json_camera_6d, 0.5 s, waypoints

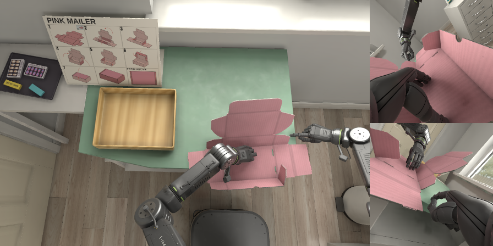R 492 65 1085, -38 22 90, -85 -45 -25, 0, tips 27 65 79, 24 93 102, 5 34 54, -8 31 49, -18 32 46. L 224 149 1035, 1 24 97, -98 17 -3, 81, tips 13 7 103, 17 -90 104, 3 -90 105, -10 -90 102, -24 -87 86. Base. Camera 1829, 0 -28 -96
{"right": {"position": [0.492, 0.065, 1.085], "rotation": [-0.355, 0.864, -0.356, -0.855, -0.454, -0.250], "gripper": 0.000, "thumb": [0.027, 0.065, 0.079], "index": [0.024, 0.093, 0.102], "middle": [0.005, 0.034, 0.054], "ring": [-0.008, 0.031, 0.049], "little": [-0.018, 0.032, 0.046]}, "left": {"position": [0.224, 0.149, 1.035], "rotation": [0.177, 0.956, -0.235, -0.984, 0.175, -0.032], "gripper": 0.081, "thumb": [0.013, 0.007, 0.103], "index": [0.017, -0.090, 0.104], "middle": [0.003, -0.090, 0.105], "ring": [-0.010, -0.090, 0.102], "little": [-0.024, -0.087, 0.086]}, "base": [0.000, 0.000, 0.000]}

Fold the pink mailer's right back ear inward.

{"right": {"position": [0.458, 0.100, 1.043], "rotation": [-0.310, 0.911, -0.273, -0.908, -0.369, -0.201], "gripper": 0.000, "thumb": [0.027, 0.066, 0.080], "index": [0.024, 0.092, 0.102], "middle": [0.005, 0.034, 0.055], "ring": [-0.009, 0.032, 0.050], "little": [-0.019, 0.032, 0.045]}, "left": {"position": [0.221, 0.153, 1.042], "rotation": [0.169, 0.954, -0.246, -0.985, 0.159, -0.059], "gripper": 0.069, "thumb": [0.013, 0.006, 0.103], "index": [0.018, -0.089, 0.104], "middle": [0.006, -0.078, 0.107], "ring": [-0.010, -0.090, 0.102], "little": [-0.023, -0.089, 0.085]}, "base": [0.000, 0.000, 0.000]}
